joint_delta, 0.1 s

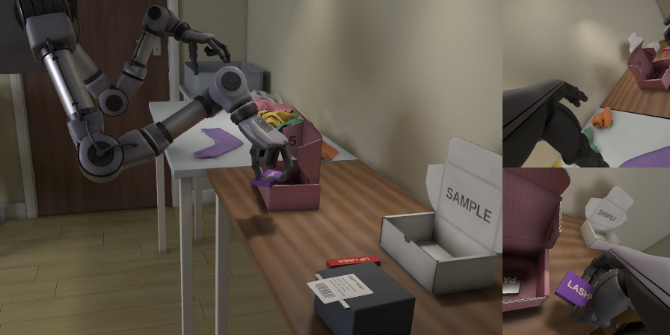R joints 10 30 110 1 -96 52, 479 -480 113, 0 0 -100, 64 -76 1, 40, tips 15 18 124, 23 74 125, 5 74 125, -12 43 56, -28 40 51. L joints 28 -1 127 36 -100 -17, 537 141 274, 30 -27 -91, -68 61 -41, 96, tips 15 12 123, 26 -105 124, 5 -107 125, -11 -40 66, -27 -37 59. Torso joints 408. Base. Camera 14 -1486 508, 36 87 -32, 93 -38 3

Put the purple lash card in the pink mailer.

R513403532445491392485t501513498i499493499m500493498r500500500l500499501 L500499500499500499500t500500500i500500500m500500501r500499499l500500499
